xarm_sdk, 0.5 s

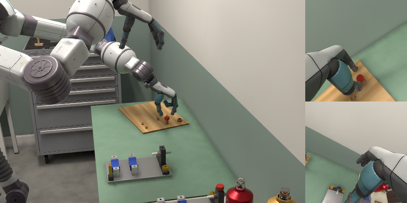R 700 -123 522, 0 0 -100, 100 0 0, 119, tips 21 -14 152, 30 130 154, 6 130 155. L 825 249 75, 1 1 -100, -99 -14 -1, 22, tips 21 -29 153, 22 -87 155, 9 -55 93. Camera 699 -1644 892, 3 93 -37, 100 -3 -2
right.set_servo_cartesian([700.3, -122.6, 522.5, -179.8, -0.1, 89.9])
right.set_gripper_position(850)
right.move_thumb(21.3, -13.6, 151.9)
right.move_index(29.9, 129.6, 153.6)
right.move_middle(5.7, 130.3, 154.5)
left.set_servo_cartesian([825.1, 249.0, 75.1, -179.6, 0.7, -81.7])
left.set_gripper_position(155)
left.move_thumb(21.3, -28.8, 153.1)
left.move_index(22.2, -87.1, 154.9)
left.move_middle(8.7, -54.5, 93.0)

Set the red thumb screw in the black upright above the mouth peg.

right.set_servo_cartesian([700.5, -122.7, 522.4, -179.8, -0.1, 89.9])
left.set_servo_cartesian([824.8, 248.7, 53.2, -180.0, 0.7, -81.2])
left.set_gripper_position(156)
left.move_thumb(21.4, -28.6, 153.1)
left.move_index(21.9, -87.3, 154.9)
left.move_middle(8.6, -54.5, 93.7)
